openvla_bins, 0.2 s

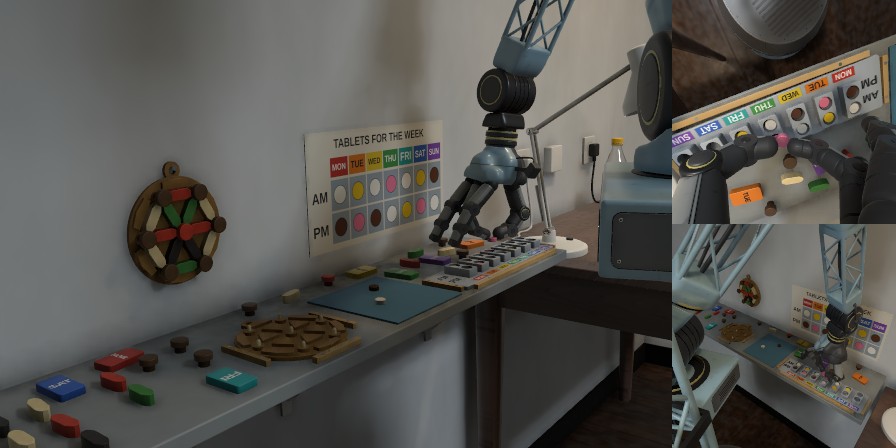R 298 26 1316, -8 99 12, -89 -1 -45, 10, tips 0 -19 158, 30 106 170, 0 14 160, -30 106 171. Camera 340, -4 -98 -19

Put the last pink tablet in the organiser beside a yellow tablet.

154 123 149 128 128 128 0 128 128 128 128 128 128 128 128 128 128 128 128
